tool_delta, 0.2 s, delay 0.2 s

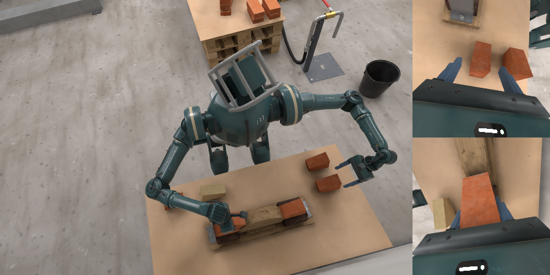R -26 1140 227, 21 98 5, 24 0 -97, 54. L 509 1213 434, -61 78 -10, -17 0 99, 83. Base. Camera 1338, -10 86 49, 99 12 0

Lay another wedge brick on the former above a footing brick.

R500501509499500501490 L492501523500499500500 B500500500
